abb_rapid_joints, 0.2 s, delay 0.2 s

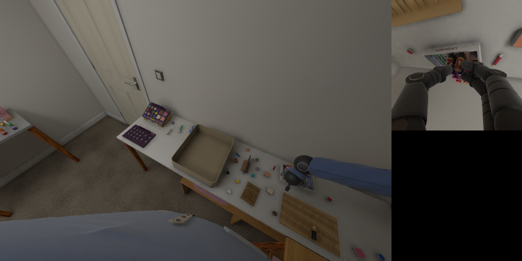R joints 74 55 -120 111 -60 -62 82, 645 -489 97, 45 -45 -77, 49 85 -22, 19, tips 0 -22 177, 15 20 178, -15 20 178. Torso joints 936. Base. Camera 130 16 968, 61 22 -76, 33 -95 -1
MoveAbsJ [74.1,55.2,-119.9,111.1,-59.5,-62.4,81.6], vmax, fine, tool0;
g_MoveTo 19.5;
Set_thumb [0.0,-21.7,176.7];
Set_index [15.2,20.2,178.2];
Set_middle [-15.2,20.4,177.9];
Set_torso [935.9];
Set_base [0.0,0.0,0.0];

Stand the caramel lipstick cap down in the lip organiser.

MoveAbsJ [74.4,55.2,-119.0,111.6,-62.8,-62.1,83.6], vmax, fine, tool0;
g_MoveTo 19.3;
Set_thumb [0.0,-21.2,176.8];
Set_index [15.2,20.2,178.0];
Set_middle [-15.2,20.4,177.8];
